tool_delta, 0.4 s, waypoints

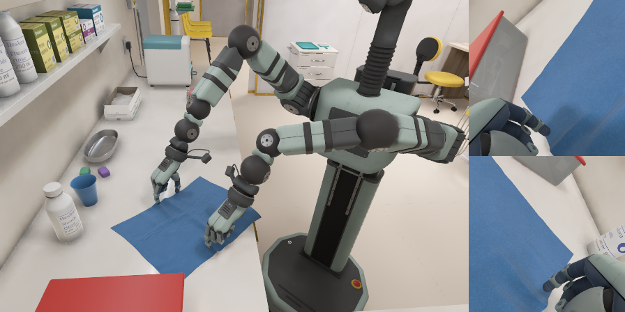R -174 580 632, 1 100 0, -68 1 -73, 37, tips 13 5 104, 13 73 105, 5 36 63, -8 34 55. L -13 581 484, 1 100 3, 73 -3 69, 38, tips 13 -5 105, 12 -74 105, 6 -37 62, -8 -34 55. Camera 610, 2 56 83, 100 -4 0

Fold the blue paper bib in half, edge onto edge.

R497509514501499495499t500500500i500500500m499500500r500500500 L503499514500499496499t500500500i500500500m500500500r500500500
